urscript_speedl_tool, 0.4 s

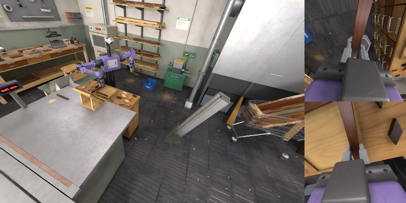R -740 1035 1561, 0 100 0, -87 0 50, 24. L -284 864 1864, 0 100 0, -70 0 -72, 24. Base. Camera 1115, 6 64 77, 100 -10 0

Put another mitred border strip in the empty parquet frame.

speedl(in_tool([-0.037, -0.010, 0.008, 0.01, 0.00, -0.15]), a=5) # right
rq_move(216) # right
speedl(in_tool([0.000, 0.000, 0.000, 0.00, 0.00, 0.00]), a=5) # left
rq_move(217) # left
set_base([0.000, 0.000, 0.000])
